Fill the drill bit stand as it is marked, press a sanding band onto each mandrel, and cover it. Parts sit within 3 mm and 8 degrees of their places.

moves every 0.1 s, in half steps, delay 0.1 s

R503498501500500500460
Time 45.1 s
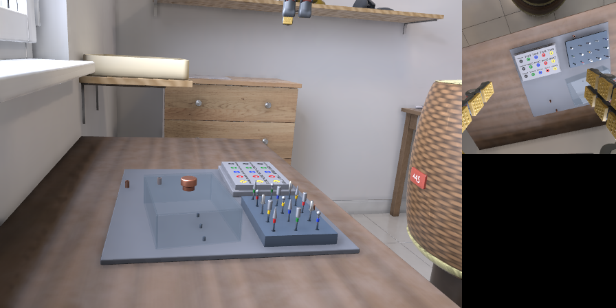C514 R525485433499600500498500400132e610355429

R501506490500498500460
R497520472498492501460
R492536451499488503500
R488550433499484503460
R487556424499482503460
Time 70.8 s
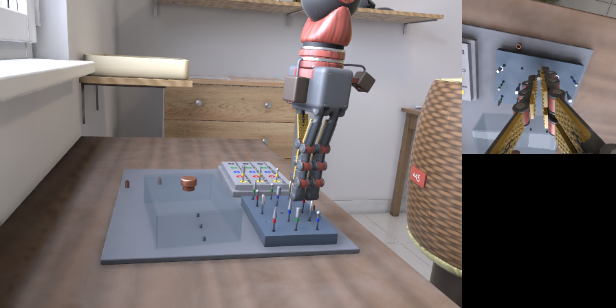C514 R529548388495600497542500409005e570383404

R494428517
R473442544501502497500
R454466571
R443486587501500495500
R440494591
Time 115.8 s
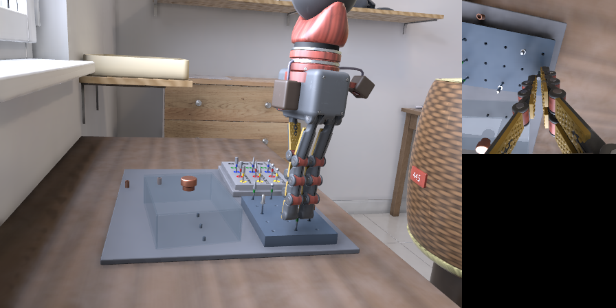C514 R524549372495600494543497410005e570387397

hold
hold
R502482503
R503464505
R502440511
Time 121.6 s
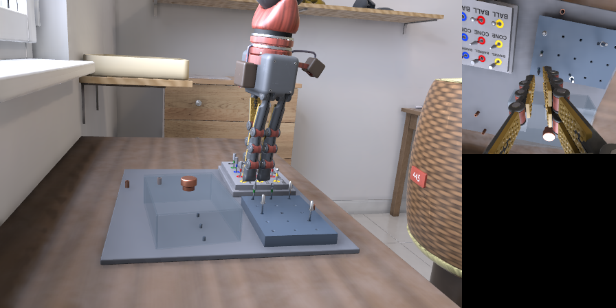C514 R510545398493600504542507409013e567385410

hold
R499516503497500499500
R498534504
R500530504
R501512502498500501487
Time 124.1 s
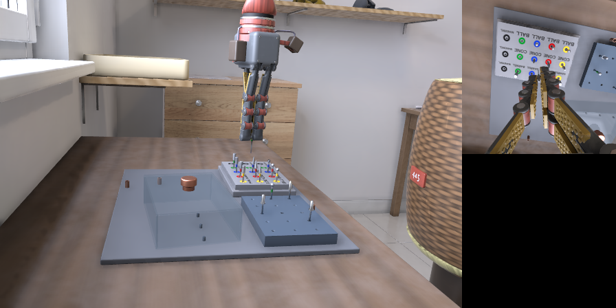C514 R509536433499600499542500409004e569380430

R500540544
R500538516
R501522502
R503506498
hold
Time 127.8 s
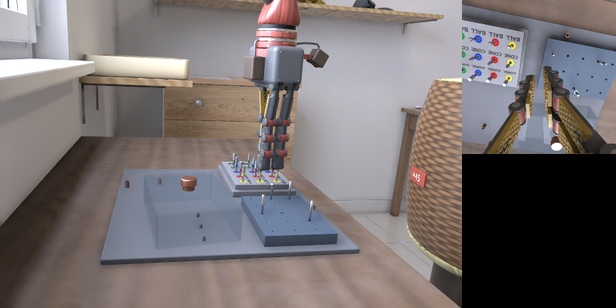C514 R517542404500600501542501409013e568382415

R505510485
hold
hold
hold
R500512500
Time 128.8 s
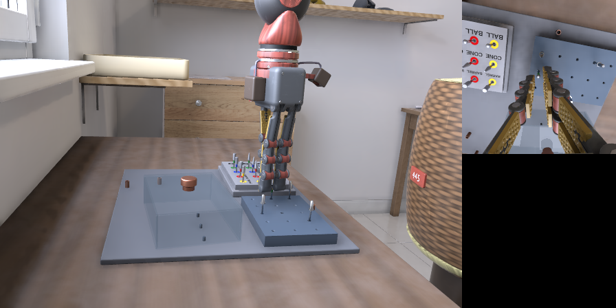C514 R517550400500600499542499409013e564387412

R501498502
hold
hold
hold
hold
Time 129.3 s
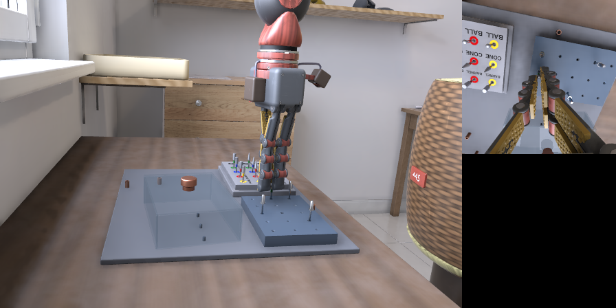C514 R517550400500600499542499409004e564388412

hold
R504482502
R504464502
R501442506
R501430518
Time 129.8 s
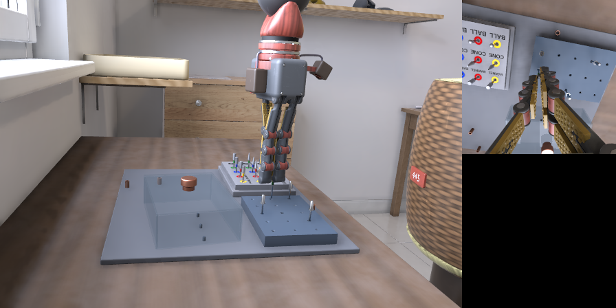C514 R517545400500600499542499409004e566385413

R502440550
R502464582
R499484600
R498494603
R500500602
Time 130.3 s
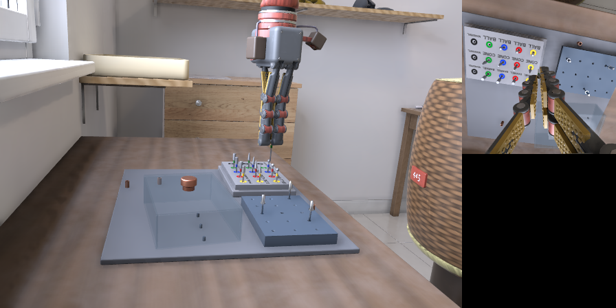C514 R517534419500600498542498409004e573377423

R502502601
R503516591
R502530573
R500540544
R500538516
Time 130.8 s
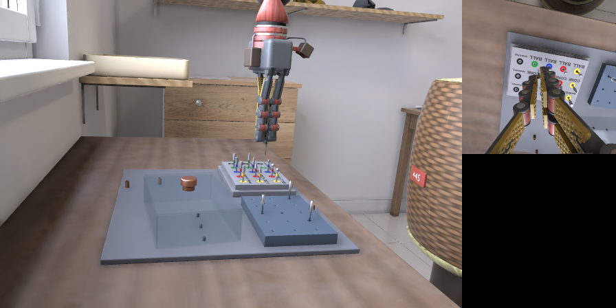C514 R516539442500600499542499409004e571380436

R503524501
R503506498
hold
hold
R499502503499500498500
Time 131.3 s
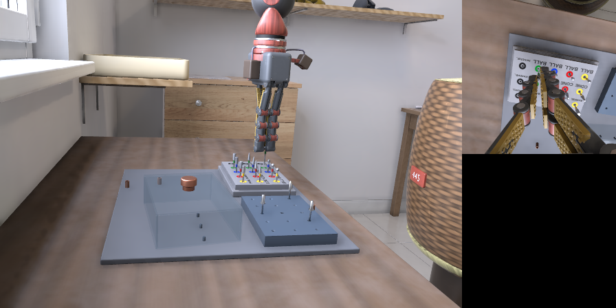C514 R516544443500600500542500409004e568383437

R498508501
R500512500497500499500
R503512501
R503516501
R503518501
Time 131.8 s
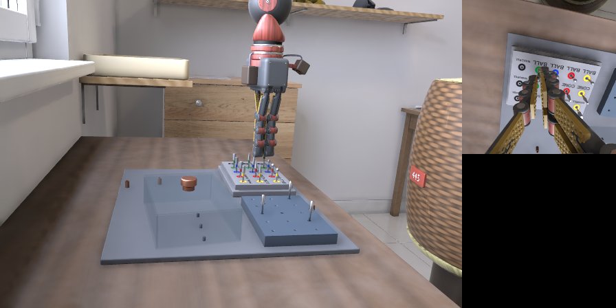C514 R516547443501600498542498409004e565385438

R503510501
hold
hold
R503500501500500500510
R503500501500500500507
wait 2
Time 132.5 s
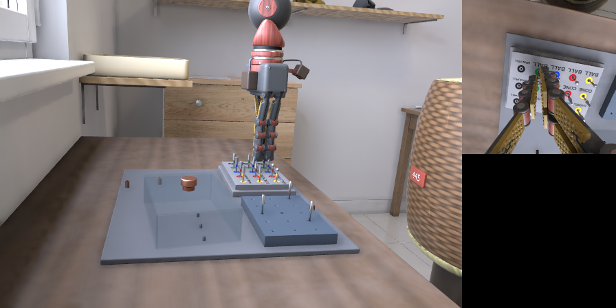C514 R516549443501600498542498409004e564387438

hold
hold
hold
hold
hold
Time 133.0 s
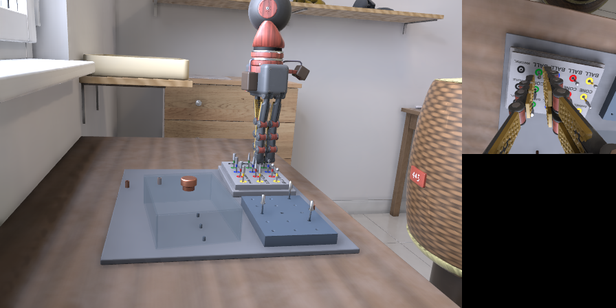C514 R516549443501600498542498409013e564387438

hold
hold
R500480500
R500462496
R498458466
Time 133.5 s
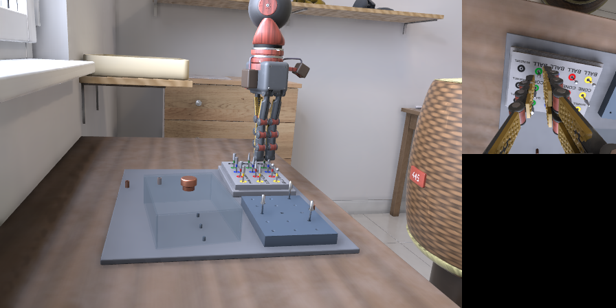C514 R516547443501600498542498409013e565386438

R500470433
R494482408
R492492396502500499500
R493498390
R494498392
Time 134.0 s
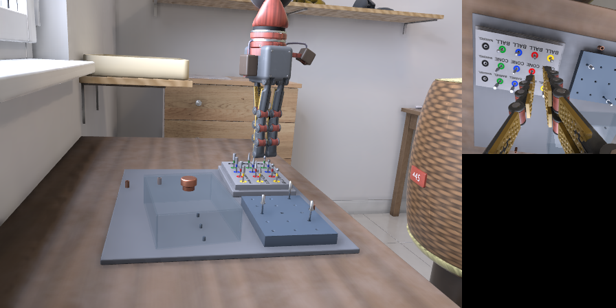C514 R514542421501600500542499409013e568382426

R495498394498500501500
R494498396
R495498401498500501500
R495502413498500501500
R496510435
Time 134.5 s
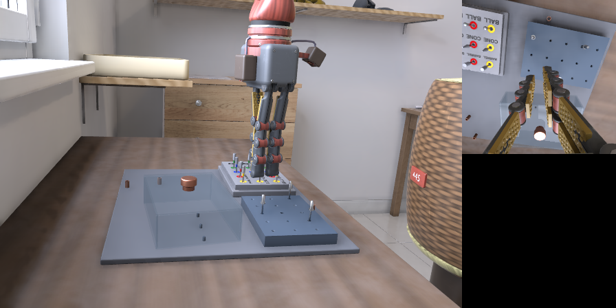C514 R513542392500600501542500409013e567384410

R499514459
R501510483
hold
hold
R501496502
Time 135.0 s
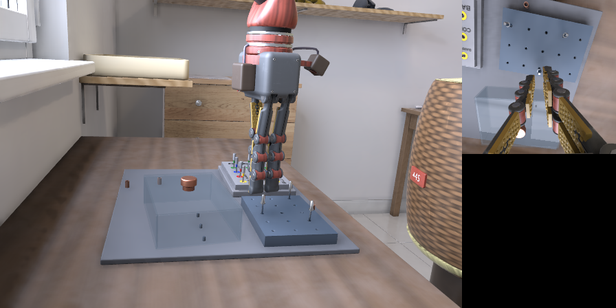C514 R512545384500600500542500409013e566387404

R500500500
R503512501
R504524500499500503500
R503522501
R501510502498500501487
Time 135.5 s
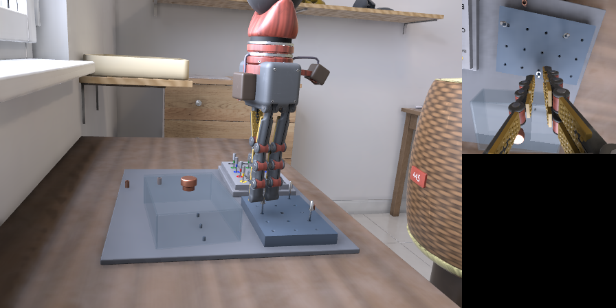C514 R512549384499600500542500409013e564389403

R502502503
hold
hold
hold
hold
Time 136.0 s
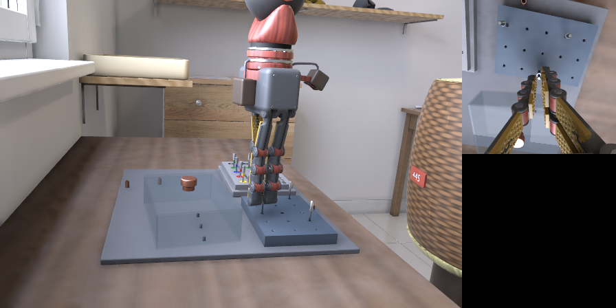C514 R512550384499600499542499409005e563390403

hold
hold
hold
R501482502
R501464502
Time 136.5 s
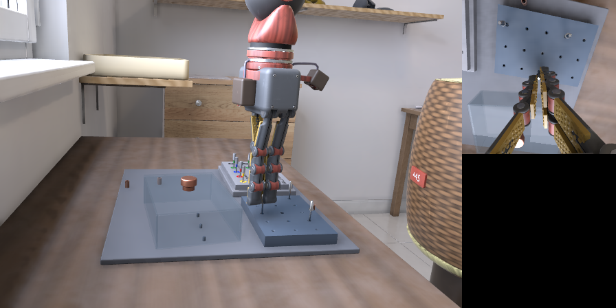C514 R512549384500600499542499409004e563390403

R501442506
R500430516
R491440547
R487462580502500499500
R481484597
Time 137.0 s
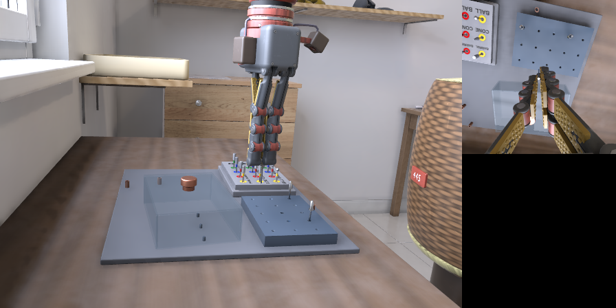C514 R511536391499600499542499409004e570381408

R479492601
R481498602
R481498602
R481498602
R481496602
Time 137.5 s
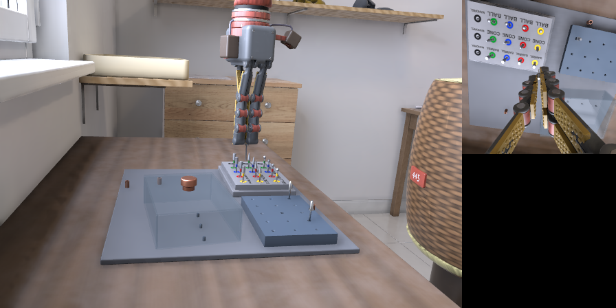C514 R505535418499600499542499409004e568381422

R481498602502500499500
R482502599
R483516589
R487530573
R494540541
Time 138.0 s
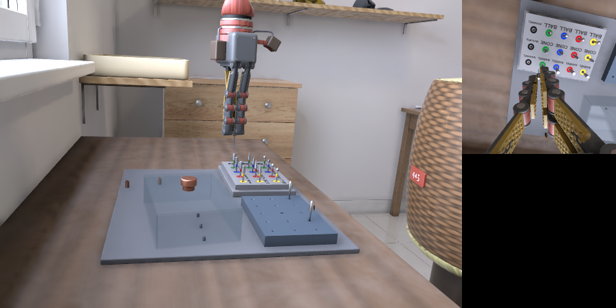C514 R500537443500600499542499409004e564384436

R499538514
R501522502
hold
hold
hold
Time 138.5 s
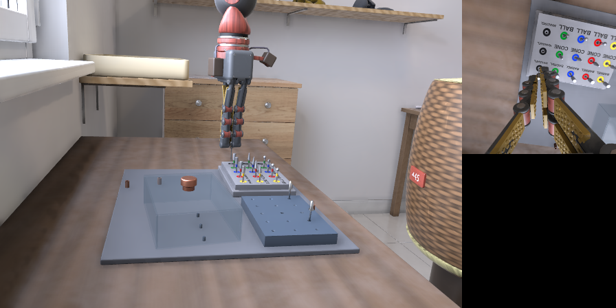C514 R499543447500600500542500409004e560389439

hold
R502504499
R503508498499500503500
R504510500
R503510501
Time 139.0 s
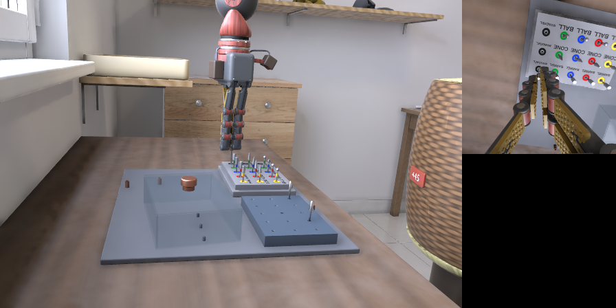C514 R499545447499600499542500409004e559390439

R503516501
R501518502
R501512502
hold
hold
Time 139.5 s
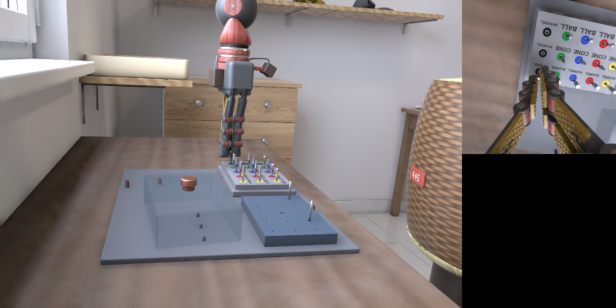C514 R499549447499600499542500409004e557392439

R503500501500500500510
R503500501500500500507
hold
hold
hold
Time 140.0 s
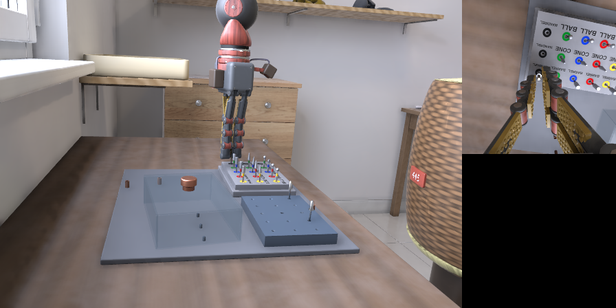C514 R499549447499600499542500409013e557392439

hold
hold
hold
R502482499
R504464495
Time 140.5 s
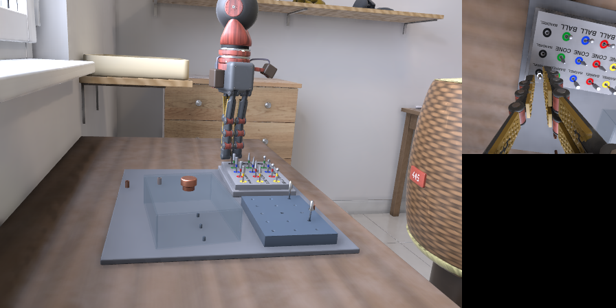C514 R499549447499600499542500409013e557392439

R516460476
R531470451
R543482431497500499500
R547492419
R551496417497500499500
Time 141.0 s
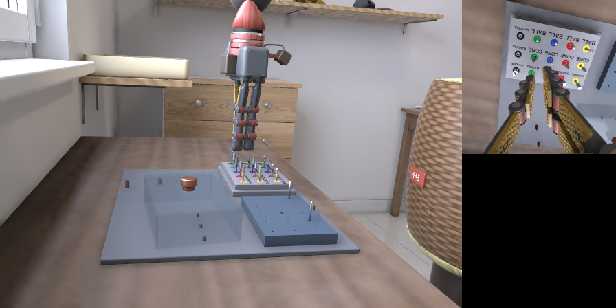C514 R506542435499600499542499409013e564385434

R551496417495500499500
R552496418
R550498419
R544500425495500499500
R538504435
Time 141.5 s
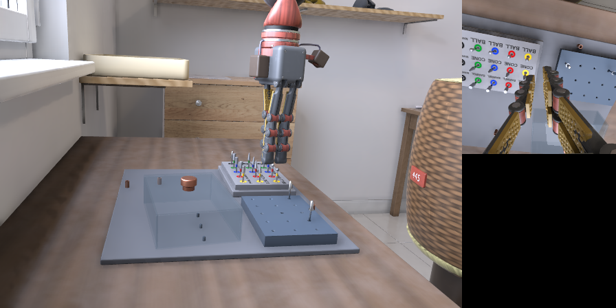C514 R520542412499600497542498409013e570381422

R529510455
R520514472
R509508488
R503500498
hold
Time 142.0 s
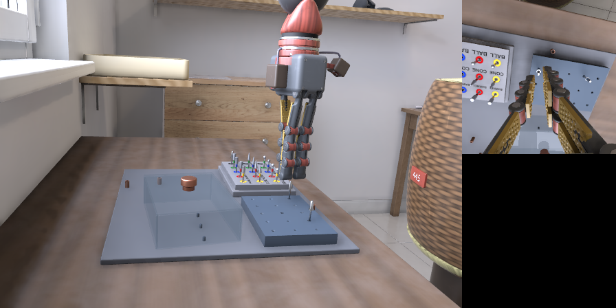C514 R525545403500600495542496409013e571382416

hold
R501512502
R500524500
R503522501501500502500
R503510501501500502487
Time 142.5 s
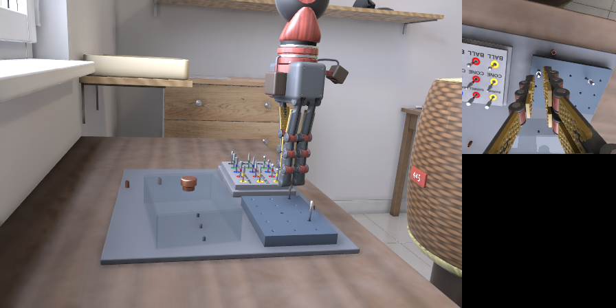C514 R525548403500600495542496409013e569384415

R504502502
R504500502
hold
hold
hold
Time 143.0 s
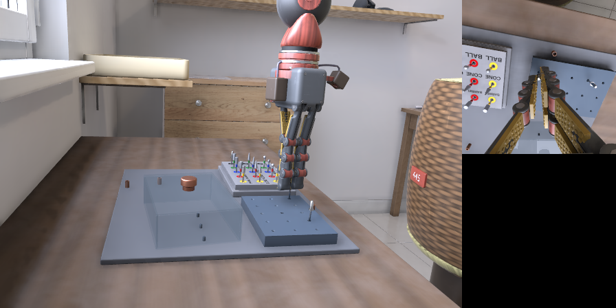C514 R525550403499600495542496409005e568385415

hold
hold
R501482502
R500464504
R499440510
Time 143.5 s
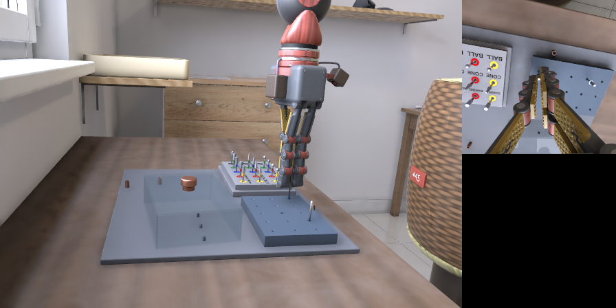C514 R525548403499600495542496409004e569385415

R494426522
R480440556
R469466588502500499500
R460488605503500498500
R457496607506500499500
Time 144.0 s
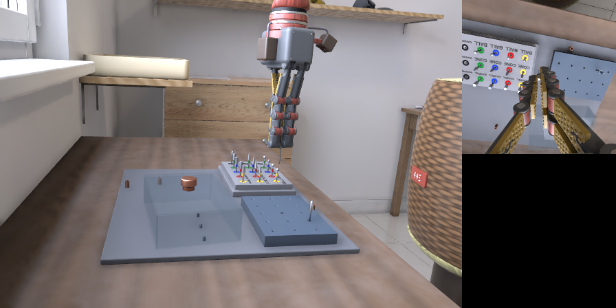C514 R520534417499600495542496409003e575376423

R459498608
R463500606505500501500
R467512597505500501500
R470526583
R482538552504500500500
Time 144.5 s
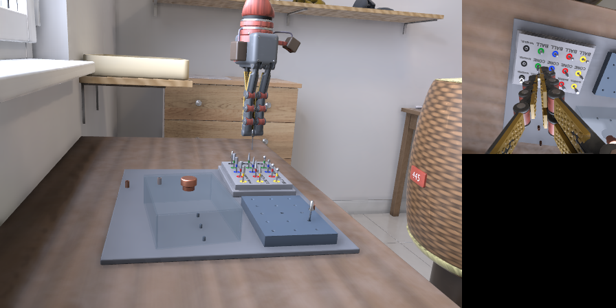C514 R509536444500600498542498409003e569380436

R494542522
R502528503
R502508499
hold
hold
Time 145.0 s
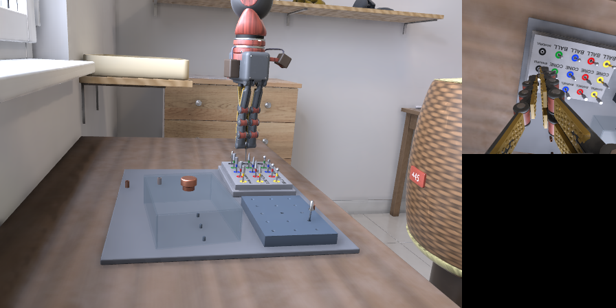C514 R507544448500600500542500409004e563387440

R503502501499500503500
R503506501
R504510502
R503512501498500501500
R503516501
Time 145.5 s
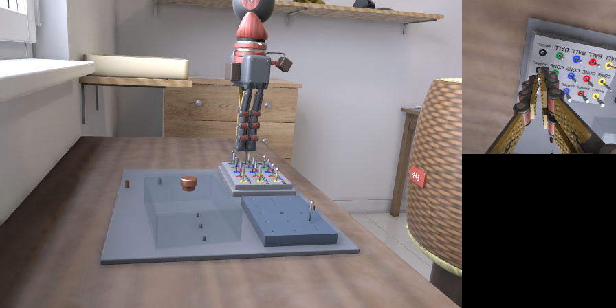C514 R507546448499600499542500409004e563387440

R503518501
R502512499
hold
hold
R503500501500500500510
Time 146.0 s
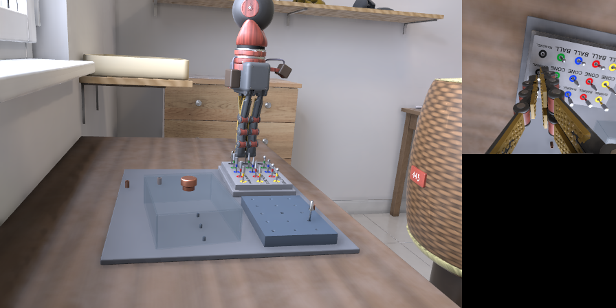C514 R507549448499600499542500409004e561390441

R503500501500500500507
hold
hold
hold
hold
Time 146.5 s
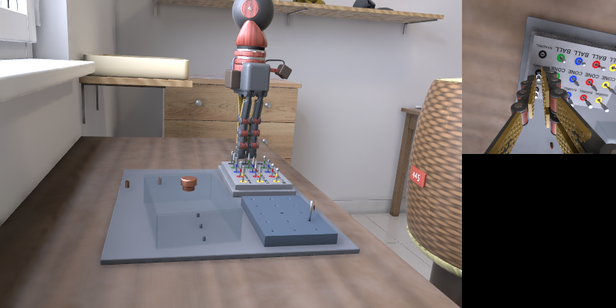C514 R507549448499600499542500409012e561390441

hold
hold
hold
hold
R502480499
R504464495
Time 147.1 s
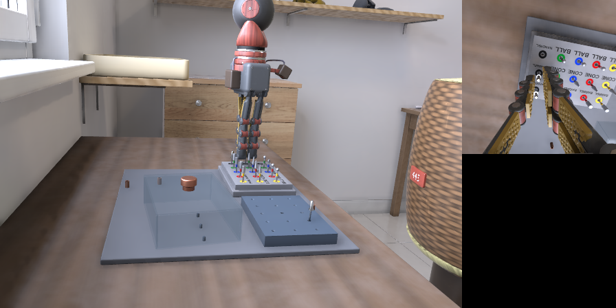C514 R507549448499600499542500409013e561390441

R513460467498500501500
R524468435498500501500
R531480412498500501500
R536492400497500502500
R537498397
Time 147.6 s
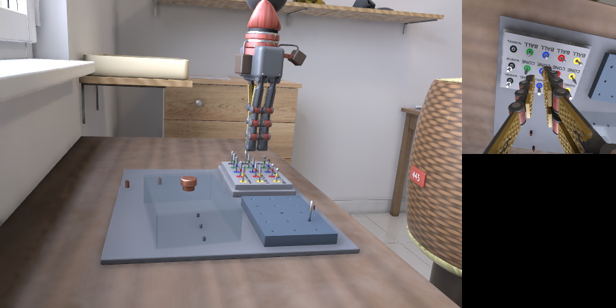C514 R513542433498600498542499409013e567383433

R537498397497500502500
R537496397495500503500
R537496397
R537496397494500501500
R536498400
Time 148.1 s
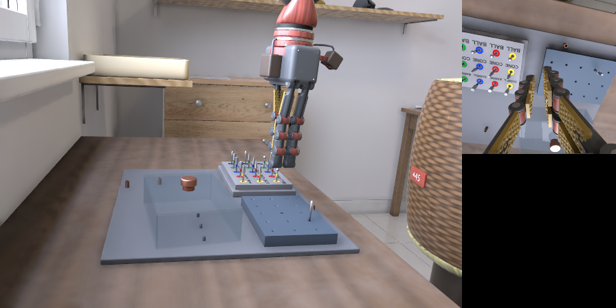C514 R522541405495600497542499409013e573380418

R533500406494500501500
R529502415
R523508437496500500500
R515514459
R508510482
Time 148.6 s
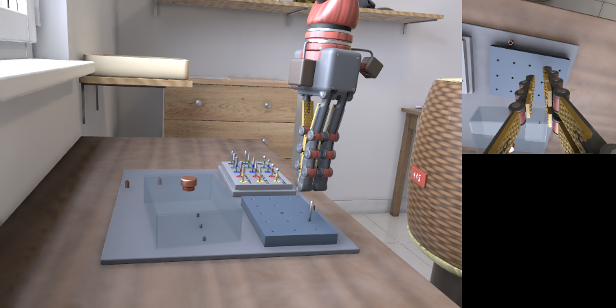C514 R530543383494600494542497409013e576380405

hold
R501496502
hold
R502500499
R502512499
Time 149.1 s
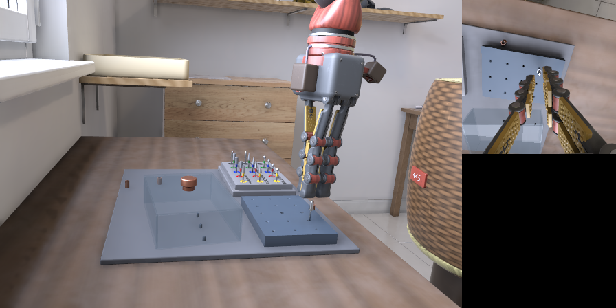C514 R530544381495600493542496409013e576381404

R501524497503500501500
R500520500
R500510500500500500487
hold
R502498503
